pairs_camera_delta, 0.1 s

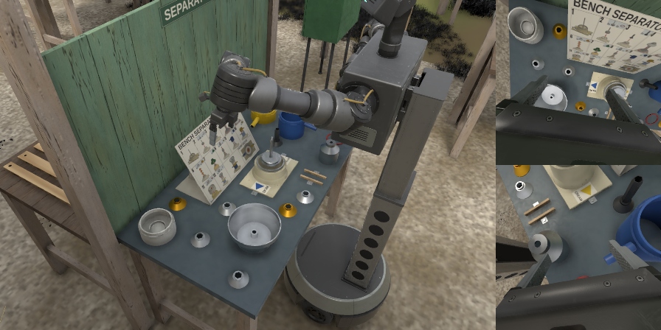R 363 -187 1756, -44 85 28, -66 -52 55, 110. L -94 -116 1328, -15 66 74, 52 -58 63, 110. Base. Camera 1194, 0 -73 -69

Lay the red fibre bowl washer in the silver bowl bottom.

R: position x=+45 y=-3 z=+39 rotation rx=+0.0 ry=+7.1 rz=+6.8 | L: position x=+0 y=+0 z=+0 | base forward=+0 left=+0 turn_left=+0.0
